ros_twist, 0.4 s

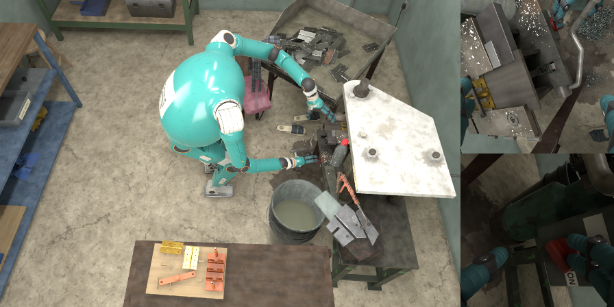R 568 -154 411, 87 25 -43, 49 -27 83, 60, tips 0 -39 145, 12 38 147, -12 39 147. L 596 -40 673, 39 -28 -88, -71 52 -48, 126, tips 0 75 146, 12 -74 147, -12 -74 147. Base. Camera 10 -1122 2167, 4 52 -85, 99 -11 -2

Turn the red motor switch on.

right_twist: {linear: {x: -0.016, y: 0.000, z: 0.007}, angular: {x: 0.11, y: 0.02, z: -0.05}}
right_gripper: {position: 0.060}
right_thumb: {thumb_x: 0.000, thumb_y: 0.000, thumb_z: 0.000}
right_index: {index_x: 0.000, index_y: 0.000, index_z: 0.000}
right_middle: {middle_x: 0.000, middle_y: -0.004, middle_z: -0.002}
left_twist: {linear: {x: 0.000, y: 0.000, z: 0.000}, angular: {x: 0.00, y: 0.00, z: 0.00}}
left_gripper: {position: 0.126}
left_thumb: {thumb_x: 0.000, thumb_y: 0.000, thumb_z: 0.000}
left_index: {index_x: 0.000, index_y: 0.000, index_z: 0.000}
left_middle: {middle_x: 0.000, middle_y: 0.000, middle_z: 0.000}
cmd_vel: {linear: {x: 0.000, y: 0.000}, angular: {z: 0.000}}
